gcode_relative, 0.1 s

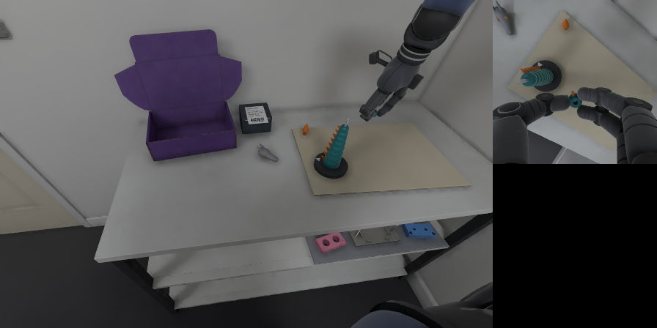R 612 -505 208, 20 -3 -98, 42 -90 11, 10, tips 0 -18 159, 15 13 161, -15 14 161. Base. Camera 132 -24 595, 67 -14 -73, -21 -98 0

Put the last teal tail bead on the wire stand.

G91 G1 X-3.7 Y15.9 Z6.9 A1.1 B1.4 C2.2 S0.0
